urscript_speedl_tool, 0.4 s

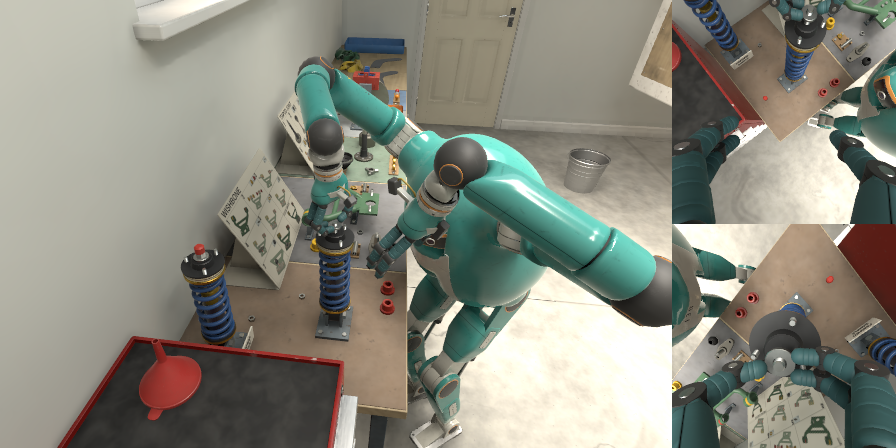R -5 564 777, 6 99 11, -76 12 -64, 22, tips 0 -25 130, 12 15 130, -12 14 131. L 116 484 585, -25 93 28, 75 0 66, 100, tips 0 60 145, 12 -57 147, -12 -57 147. Base. Camera 895, 0 58 81, 100 0 0

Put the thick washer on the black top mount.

speedl(in_tool([0.004, 0.004, 0.036, 0.00, 0.00, 0.00]), a=5) # right
rq_move(241) # right
set_thumb([0.000, 0.000, 0.000]) # right
set_index([0.000, 0.000, 0.000]) # right
set_middle([0.000, 0.000, 0.000]) # right
speedl(in_tool([0.000, 0.000, 0.000, 0.00, 0.00, 0.00]), a=5) # left
rq_move(52) # left
set_thumb([0.000, 0.000, 0.000]) # left
set_index([0.000, 0.000, 0.000]) # left
set_middle([0.000, 0.000, 0.000]) # left
set_base([0.000, 0.000, 0.000])
